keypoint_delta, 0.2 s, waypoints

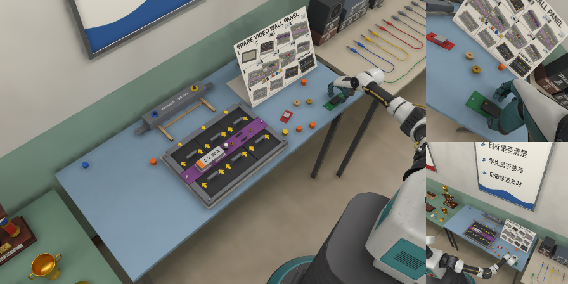R 549 1338 1164, 0 100 0, -66 0 75, 41, tips 15 19 124, 24 75 125, 6 75 125, -10 41 65, -22 39 60. Base. Camera 1367, -1 82 57, 100 1 0

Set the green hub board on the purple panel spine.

R500511500492501511509501490t501511498i499493499m500493499r500500498l501500498 B500500500
